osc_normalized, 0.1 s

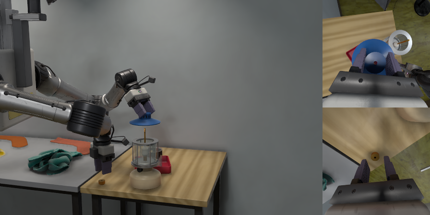R 373 63 64, 1 2 -100, 71 -70 0, 39. L 529 202 267, 54 -33 -78, -52 -85 0, 49. Base. Camera 718 -1336 562, -8 98 -18, 100 8 -1

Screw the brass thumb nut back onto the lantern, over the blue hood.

[-0.010, 0.001, -0.015, 0.001, 0.005, -0.001, 0.18, 0.013, -0.140, 0.026, 0.000, 0.000, -0.071, 0.15, 0.000, 0.000, 0.000]
